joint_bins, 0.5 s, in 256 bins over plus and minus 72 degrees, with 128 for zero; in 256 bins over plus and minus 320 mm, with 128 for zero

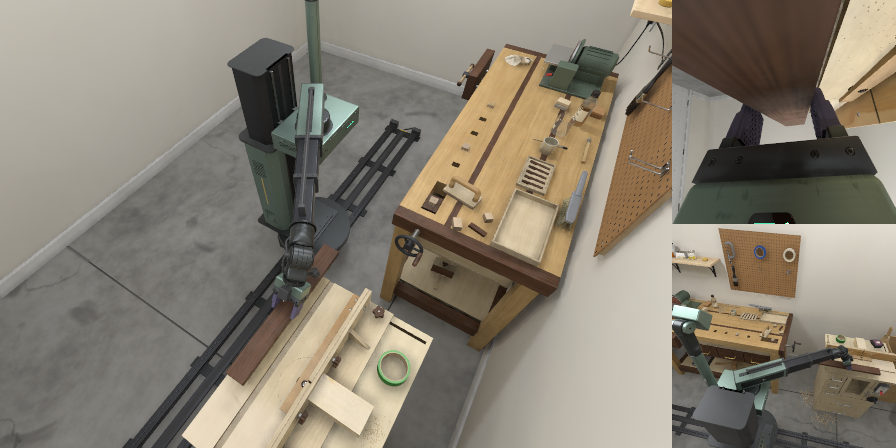R joints 59 160 157 -19 -63 -144, 420 -712 68, 0 -54 -84, 100 -1 0, 60. Torso joints 632. Base. Camera 789 -1009 1116, -31 50 -81, 85 52 -1

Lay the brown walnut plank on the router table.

135 147 147 132 130 120 135 128 128 128 128
